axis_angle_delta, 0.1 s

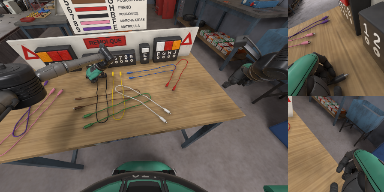R 438 -352 140, 20 17 -97, 64 -77 0, 13, tips 17 27 106, 17 67 107, 6 43 74, -10 40 66, -21 39 60. L 623 301 -5, 25 8 -97, 28 -96 -1, 12, tips 18 -28 105, 17 -67 107, 6 -43 75, -10 -40 66, -22 -39 59. Base. Head 0 46. Camera 126 -1 452, 61 0 -79, 0 -100 0

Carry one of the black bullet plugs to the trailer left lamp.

right position: 0.1 0.1 0.0; rotation: -0.47 0.88 0.00 0.1; gripper: 1.3; thumb: 0.0 0.0 0.0; index: 0.0 0.0 0.0; middle: 0.0 0.0 0.0; ring: 0.0 0.0 0.0; little: 0.0 0.0 0.0
left position: 0.0 0.1 -0.7; rotation: 0.28 0.96 -0.01 0.4; gripper: 1.4; thumb: -0.1 0.2 0.2; index: 0.0 0.0 0.1; middle: 0.0 0.0 0.0; ring: 0.0 0.0 0.0; little: 0.0 0.0 0.0
base: 0.0 0.0 0.0
